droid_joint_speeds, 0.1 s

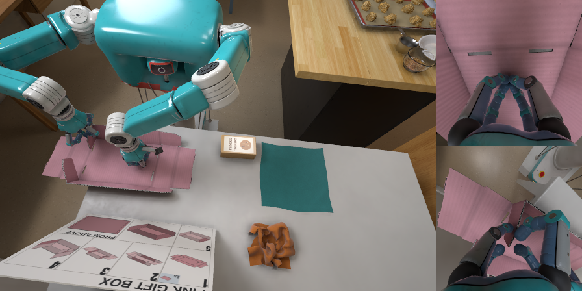R joints 78 61 -57 120 93 -97 -5, 406 -210 827, 0 0 -100, 16 99 0, 6, tips 0 1 123, 19 0 91, 0 20 91, -19 0 91. L joints 116 22 -104 84 -66 63 121, 456 -14 775, 1 0 -100, 71 71 1, 3, tips 0 8 124, 8 0 123, 0 -8 123, -8 0 123. Torso joints 275. Base. Camera 726 267 1488, -47 -1 -88, -12 99 5

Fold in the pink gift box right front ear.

[0.04, -0.13, -0.03, 0.02, -0.02, -0.02, -0.16, 0.96, 0.000, 0.000, 0.000, 0.000, 0.000, 0.000, 0.000, 0.000, 0.000, 0.000, 0.000, 0.000, 0.00, 0.00, 0.00, 0.00, 0.00, 0.00, 0.00, 0.96, 0.000, 0.000, 0.000, 0.000, 0.000, 0.000, 0.000, 0.000, 0.000, 0.000, 0.000, 0.000, 0.000, 0.000, 0.000, 0.00]
